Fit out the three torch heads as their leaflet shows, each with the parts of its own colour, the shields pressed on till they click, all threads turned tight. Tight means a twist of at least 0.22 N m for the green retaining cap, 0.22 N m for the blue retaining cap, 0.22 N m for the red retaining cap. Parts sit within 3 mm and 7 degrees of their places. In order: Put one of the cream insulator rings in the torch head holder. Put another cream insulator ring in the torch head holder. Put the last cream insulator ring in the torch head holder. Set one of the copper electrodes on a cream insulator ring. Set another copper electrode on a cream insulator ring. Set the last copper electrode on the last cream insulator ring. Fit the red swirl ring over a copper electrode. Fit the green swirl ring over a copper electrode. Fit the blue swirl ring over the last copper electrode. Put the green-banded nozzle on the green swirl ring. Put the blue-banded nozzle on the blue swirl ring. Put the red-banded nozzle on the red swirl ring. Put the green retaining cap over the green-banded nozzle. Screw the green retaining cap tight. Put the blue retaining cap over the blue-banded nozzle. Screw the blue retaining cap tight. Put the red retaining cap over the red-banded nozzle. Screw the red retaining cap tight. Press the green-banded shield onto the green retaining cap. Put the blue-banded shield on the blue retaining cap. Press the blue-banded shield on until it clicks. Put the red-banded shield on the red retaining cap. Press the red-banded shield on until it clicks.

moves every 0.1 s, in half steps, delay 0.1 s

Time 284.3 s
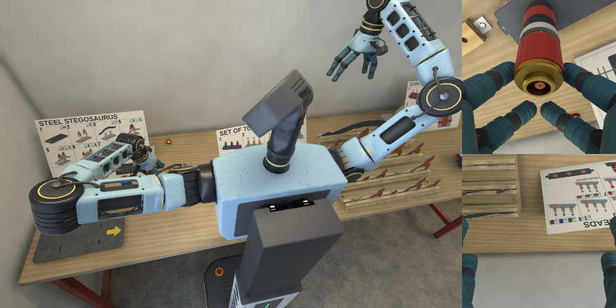C548 R603596435500600500402500480112t519434631i519566631m481566631r481434631e632579374 L430692402509596528405500532032t518523631i519476631m481490628r481509627e415613315

hold
hold
hold
L502498499
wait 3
Li500516495r500501501
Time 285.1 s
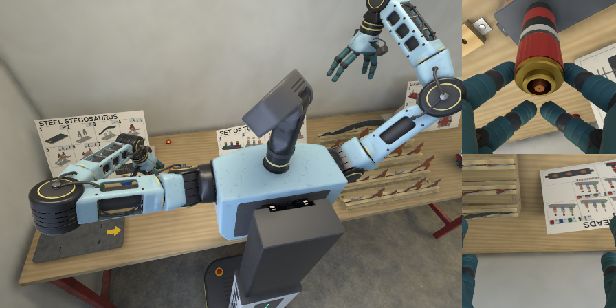C548 R603596435500600500402500480112t519434631i519566631m481566631r481434631e632579374 L430692401509596528405500531032t518524631i519476631m481490628r481510628e415613315

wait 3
Lt500494499i500511497
Lt500498500i500503499
Lt500501500i500499500m500499500r500501500
Lt500503500i500497500m500496500r500503500
Lt500505500i500495500m500493501r500507501
Lt500514500i500486500m500479503r500520503
Lt500509500i500491500m500480503r500520503
Lt500504500i500495500m500483502r500516502
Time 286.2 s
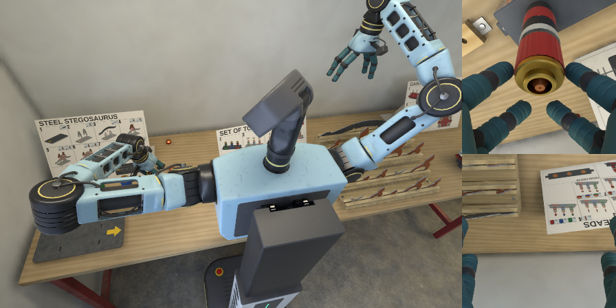C548 R603596435500600500402500480112t519434631i519566631m481566631r481434631e632579374 L430692401509596528405500531045t518531632i519470631m481482629r481518629e415613315

Lr500509501
Lr500505500
hold
Lm500498500
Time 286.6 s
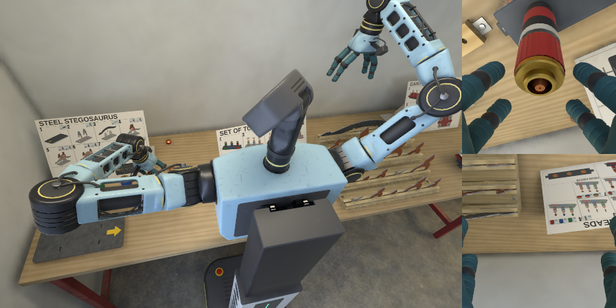C548 R603596435500600500402500480112t519434631i519566631m481566631r481434631e632579374 L430692401509596528405500531055t518535632i519464631m481466631r481534631e415613315

hold
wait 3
L502472499
L502446499500502500500
L502432499498520501500
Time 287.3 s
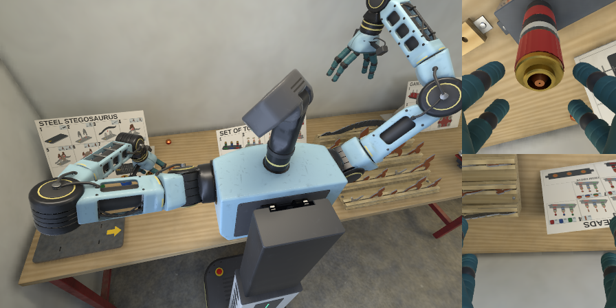C548 R603596435500600500402500480112t519434631i519566631m481566631r481434631e632579374 L430690401509596528405500531055t518535632i519464631m481465631r481535631e416613314

L501438497496542501500
L499456496493570505500
L497478495492590506500
L497492495491600508500
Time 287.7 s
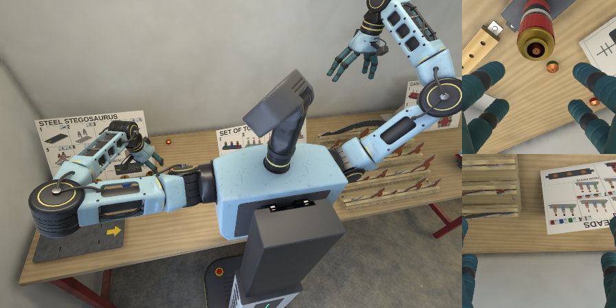C548 R604596434500600500402500480112t519434631i519566631m481566631r481434631e632579374 L430680401514597522418499557055t518535632i519464631m481465631r481535631e416613313

L497498495491604508500
L499498496494604509500
L500498493495604511500
L500498493499604513500
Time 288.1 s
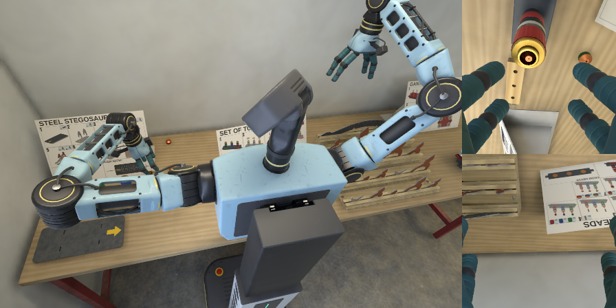C548 R603596435500600500402500480112t519434631i519566631m481566631r481434631e632579374 L429679400518598506469500595055t518535632i519464631m481465631r481535631e412619320

L502500492501604512500
L500500493502604513500
L500500493504602512500
L500500493505602511500e496512508
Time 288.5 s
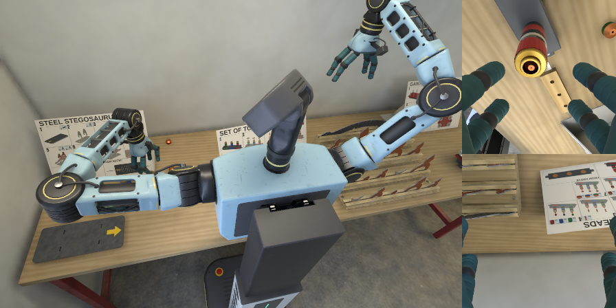C548 R603596435500600500402500480112t519434631i519566631m481566631r481434631e632579374 L429680399513599497525500597055t518535632i519464631m481465631r481535631e409623325

L502500492507604510500
L500502490508604509500
L500504490510600508500
L500504493509584503500
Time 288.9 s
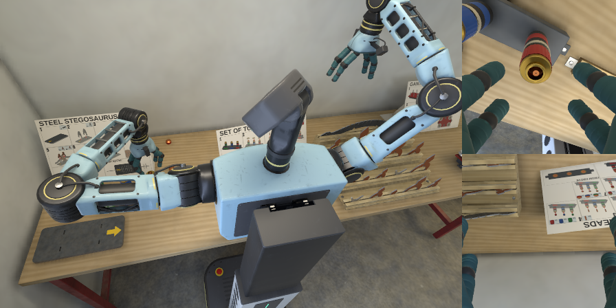C548 R603596435500600500402500480112t519434631i519566631m481566631r481434631e632579374 L429680398502600496583500556055t518535632i519464631m481465631r481535631e409624326

L501502494507566503500
L499502496504540502500
L501500497503518501500
hold
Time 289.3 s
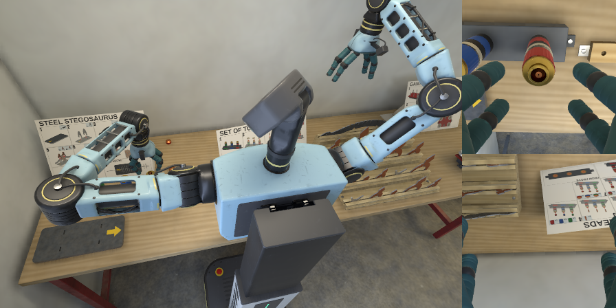C548 R603596435500600500402500480112t519434631i519566631m481566631r481434631e632579374 L428681397500600500598500522055t518535632i519464631m481465631r481535631e410622323

hold
hold
L502504499500472500500t500498499i500503499m500503500r500497500
L502506499500444500500t500494499i500510499m500509499r500491499
L502508499500418500500t500498500i500503500m500503500r500497500e498506501
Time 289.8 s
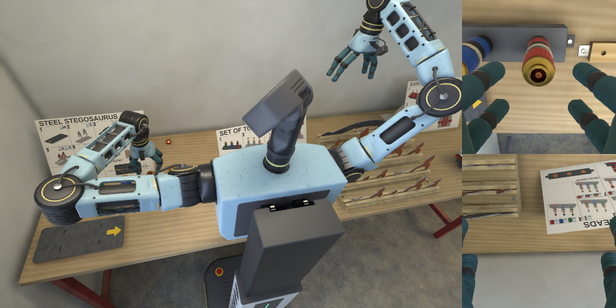C548 R603596435500600500402500480112t519434631i519566631m481566631r481434631e632579374 L428681397500600500597500525054t518535631i519465631m481465631r481535631e410621323

L502508496500406500500t500493499i500510499m500511499r500489499e499506498
L502508496500400500500t500500501i500499500m500499500r500501500
L502508496500398500500t500501500
L501508497500398500500m500496501r500505501
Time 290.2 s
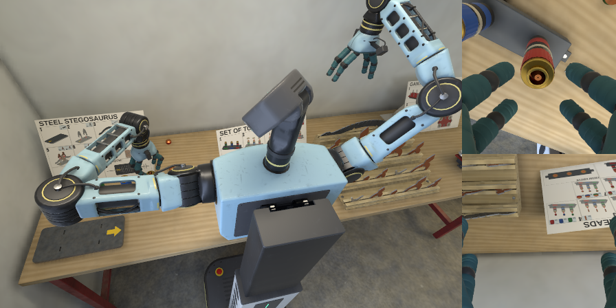C548 R603596435500600500402500480112t519434631i519566631m481566631r481434631e632579374 L428682397500600500575500566041t518529631i519472631m481473630r481527630e410622323

L501508497500398500500
L501508497500396500500
L501506497500396500500
L501506497500396500500
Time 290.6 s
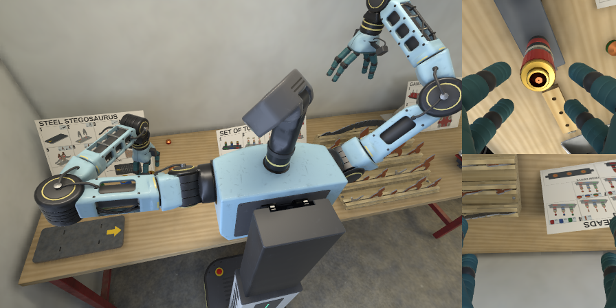C548 R603596435500600500402500480112t519434631i519566631m481566631r481434631e632579374 L428684397500600500513500599046t518532631i519470631m481469631r481531631e410621323

L501506497498398501500
L502506496498398501500
L502506499500398500500
L502508499500398500500
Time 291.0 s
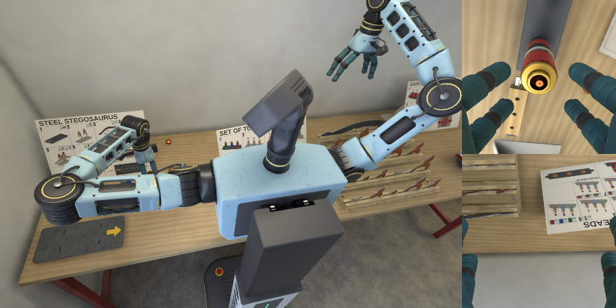C548 R603596435500600500402500480112t519434631i519566631m481566631r481434631e632579374 L428685397500600500451500587046t518532631i519469631m481469631r481531631e410621323

L501508497500398500500e499506498
L502510496500396500500
L502512496500402500500
L502528496500432500500
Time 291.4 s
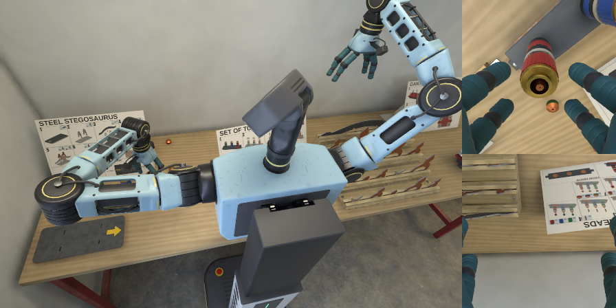C548 R603596435500600500402500480112t519434631i519566631m481566631r481434631e632579374 L428687397500600500409500541046t518532631i519469631m481469631r481532631e410621323

L501540497500464500500
L502534499
L501518497
hold
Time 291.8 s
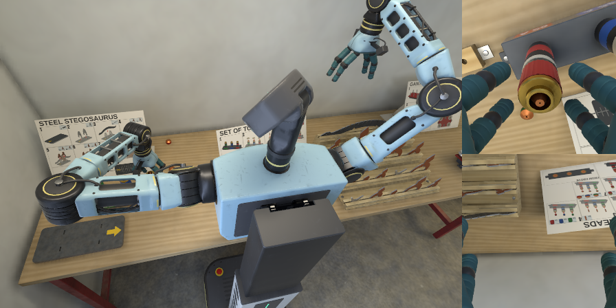C548 R603596435500600500402500480112t519434631i519566631m481566631r481434631e632579374 L429693396500600500401500511046t518532631i519469631m481469631r481532631e410622324

hold
hold
Lt500494500i500505500m500506500r500494500
Lt500488500i500511500m500512500r500488500
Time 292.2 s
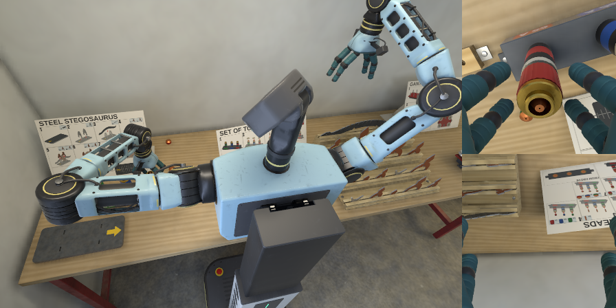C548 R603596435500600500402500480112t519434631i519566631m481566631r481434631e632579374 L428694396500600500401500511046t518532631i519469631m481469631r481532631e410622324

Lt500488500i500511500m500512500r500488500
Lt500488500i500511500m500513500r500487500
Lt500499500i500502500m500503499r500497499
Lt500494498i500509498m500510497r500490497
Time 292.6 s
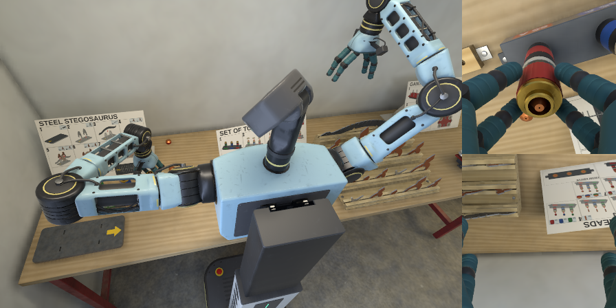C548 R603596435500600500402500480112t519434631i519566631m481566631r481434631e632579374 L428694396500600500401500511022t518519631i519480631m481481631r481519631e410622324

Lt500490496i500514495m500516494r500484494
Li500515494m500517493r500483493
Lt500493498i500509496m500513495r500487495
Lt500494498
hold
Li500509497
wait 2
L503498498500522500500
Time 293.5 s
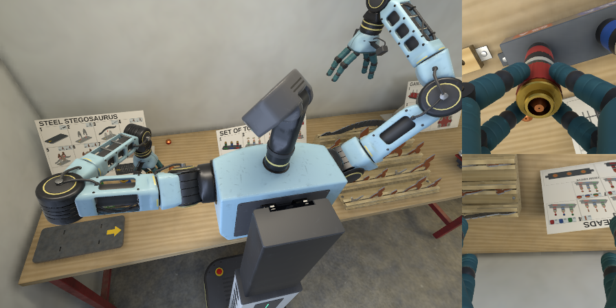C548 R603596435500600500402500480112t519434631i519566631m481566631r481434631e632579374 L428694396500600500401500511014t519516630i519485630m481484631r481516631e410622324

L503500498500564500500
L503500498500602500500
L502502499500622500500t500493497i500511496m500514494r500486494
L502502499500626500500t500491497i500513495m500516493r500484493
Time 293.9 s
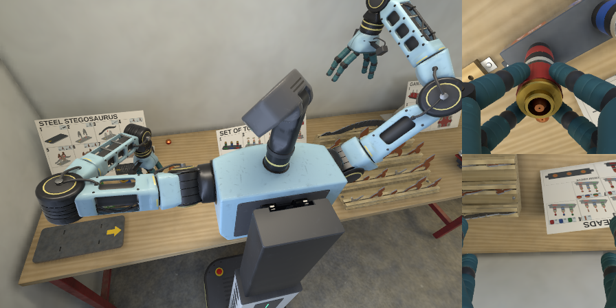C548 R603596435500600500402500480112t519434631i519566631m481566631r481434631e632579374 L428694396500600500409500542014t519516630i519485630m481485630r481516631e410622324

L503502498500626500500t500490496i500515494m500517492r500482492
L503502498501626502500
L503502498500628500500m500517493
L503502498500628500500t499491497
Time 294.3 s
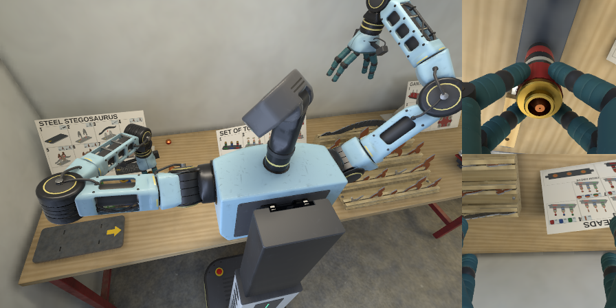C548 R603596435500600500402500480112t519434631i519566631m481566631r481434631e632579374 L428694396500600500465500594013t519515630i519485630m481485630r481515630e410622325

L503502498502628499500
L503500498502626499500
L503500498500626500500
L503502498500628500500
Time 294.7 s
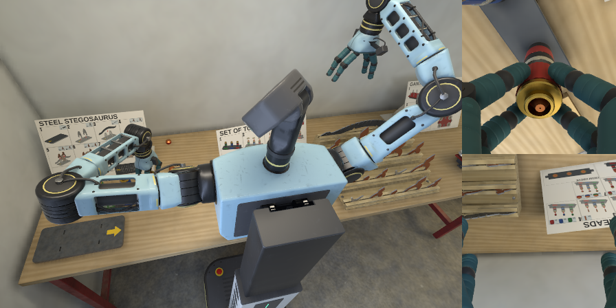C548 R603596435500600500402500480112t519434631i519566631m481566631r481434631e632579374 L428694396500600500533500594013t519515630i519485630m481485630r481515630e410621324

L503502498500628500500
L502502496502628499500
L503502498500626500500
L503502498500626500500
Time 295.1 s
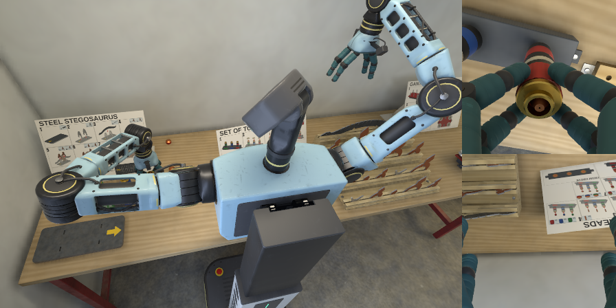C548 R603596435500600500402500480112t519434631i519566631m481566631r481434631e632579374 L428694397500600500594500534013t519515630i519485630m481485630r481515630e410621325

L503502498499626498500
L502502496499628498500
L502502496500628500500
L502502496500628500500
